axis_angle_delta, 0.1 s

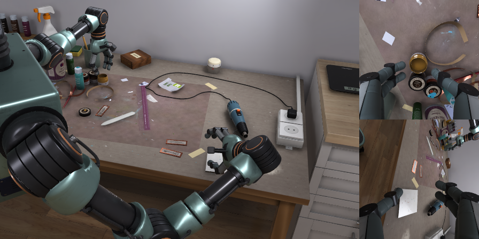R 552 -93 910, 3 84 -55, 31 51 80, 62, tips 0 -40 145, 12 39 147, -12 39 147. L 510 655 834, 0 0 -100, -88 -47 0, 49, tips 0 32 145, 12 -33 146, -12 -33 146. Camera -9 -773 1627, 45 69 -57, 85 -52 4

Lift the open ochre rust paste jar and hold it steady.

right position: 0.0 0.0 0.0; gripper: 6.2; thumb: 0.0 0.0 0.1; index: 0.0 0.0 0.0; middle: 0.0 0.0 0.0
left position: 0.1 -0.1 -2.1; rotation: 0.29 -0.31 -0.91 0.1; gripper: 3.5; thumb: 0.0 -0.4 -0.1; index: 0.0 0.4 0.0; middle: 0.0 0.4 0.0
